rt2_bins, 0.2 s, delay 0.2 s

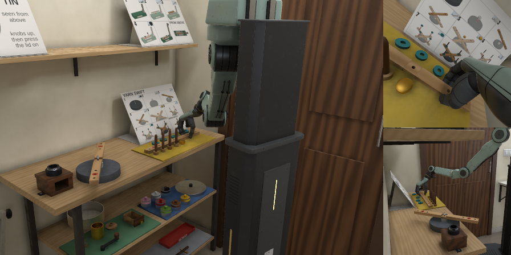R 703 -307 848, 0 0 -100, 97 24 0, 30, tips 20 30 149, 30 79 150, 8 79 150, -13 49 73. Base. Camera -822 855 1504, 75 -59 -30, -61 -79 2

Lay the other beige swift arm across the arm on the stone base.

0 130 120 128 128 128 128 223 128 128 128 128 128 128 128 128 128 128 129 127 128 128 128
